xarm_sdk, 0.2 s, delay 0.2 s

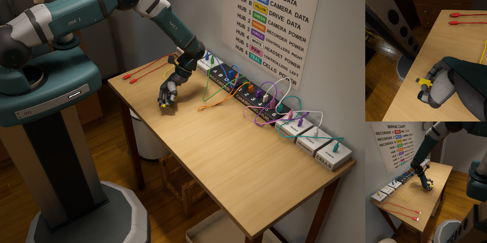R 108 413 32, 56 -59 -58, -79 -18 -58, 5, tips 17 33 106, 18 60 108, 6 45 62. Base. Camera 1002 -56 897, -63 38 -68, 56 83 -5
arm.set_servo_cartesian([108.0, 413.2, 31.8, -134.7, -34.7, -106.8])
arm.set_gripper_position(42)
arm.move_thumb(17.5, 32.6, 106.3)
arm.move_index(18.2, 60.0, 108.1)
arm.move_middle(6.1, 44.6, 62.3)
base.move(0.0, 0.0, 0.0)

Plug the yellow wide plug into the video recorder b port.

arm.set_servo_cartesian([110.4, 415.9, 41.3, -130.9, -23.5, -121.7])
arm.set_gripper_position(0)
arm.move_thumb(17.6, 36.0, 104.4)
arm.move_index(19.1, 54.9, 105.2)
base.move(0.1, 0.0, 0.0)
